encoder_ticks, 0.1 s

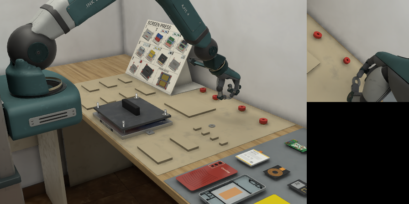R joints 1 52 90 -1 0, 714 2 83, 2 0 -100, 100 -2 2, 9, tips 18 29 107, 18 63 108, 6 44 65. Torso joints 689. Base. Camera -160 -924 568, 48 80 -36, 85 -53 -3
2061,2643,3077,2035,2048,9,18,29,107,18,63,108,6,44,65,689,0,0,2048

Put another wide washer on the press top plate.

2042,2582,3208,1972,2047,0,18,31,105,19,59,106,6,44,65,689,0,0,2048
